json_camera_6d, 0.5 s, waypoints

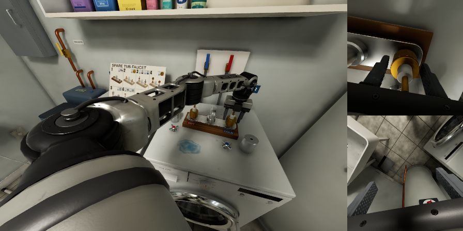R 439 138 -89, 0 79 61, -58 -50 64, 110. L 306 18 614, 0 79 61, 92 24 -31, 58. Base. Head 55 38. Camera 475, 0 -79 -61
{"right": {"position": [0.439, 0.138, -0.089], "rotation": [-0.815, 0.355, -0.458, -0.579, -0.499, 0.645], "gripper": 0.110}, "left": {"position": [0.306, 0.018, 0.614], "rotation": [0.394, -0.563, 0.726, 0.919, 0.241, -0.312], "gripper": 0.058}, "base": [0.000, 0.000, 0.000], "head": [0.953, 0.659]}

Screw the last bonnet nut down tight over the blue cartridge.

{"right": {"position": [0.439, 0.138, -0.089], "rotation": [-0.815, 0.355, -0.458, -0.579, -0.499, 0.645], "gripper": 0.110}, "left": {"position": [0.305, 0.019, 0.614], "rotation": [-0.200, -0.601, 0.774, 0.980, -0.124, 0.157], "gripper": 0.058}, "base": [0.000, 0.000, 0.000], "head": [0.952, 0.659]}
